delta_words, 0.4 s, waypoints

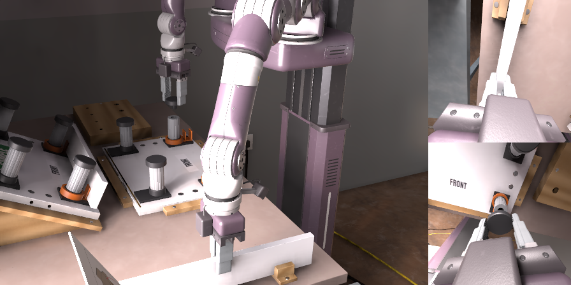R -115 506 1487, 1 100 1, -78 0 63, 50. L 19 606 816, 0 100 0, -40 0 91, 15. Base. Camera 671, 0 40 92, 100 -1 0

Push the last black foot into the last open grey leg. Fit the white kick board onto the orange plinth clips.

R left 2 down 10 close 9 L down 2 tipaway 0 close 15 B500500500
